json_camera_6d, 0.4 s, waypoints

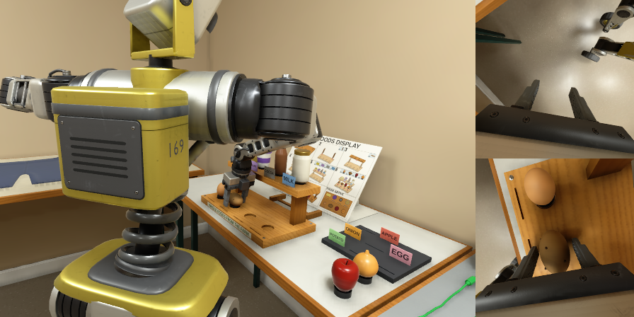R -11 159 1107, -17 88 45, 84 -11 53, 66. L -349 76 995, -3 97 24, -11 23 -97, 59. Base. Camera 462, 3 -97 -24
{"right": {"position": [-0.011, 0.159, 1.107], "rotation": [-0.512, -0.466, 0.722, 0.842, -0.105, 0.529], "gripper": 0.066}, "left": {"position": [-0.349, 0.076, 0.995], "rotation": [0.993, 0.057, -0.104, -0.114, 0.234, -0.966], "gripper": 0.059}, "base": [0.000, 0.000, 0.000]}

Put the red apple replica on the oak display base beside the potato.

{"right": {"position": [-0.003, 0.124, 1.081], "rotation": [-0.512, -0.463, 0.723, 0.842, -0.106, 0.529], "gripper": 0.066}, "left": {"position": [-0.349, 0.076, 0.995], "rotation": [0.993, 0.057, -0.104, -0.114, 0.234, -0.966], "gripper": 0.059}, "base": [0.000, 0.000, 0.000]}
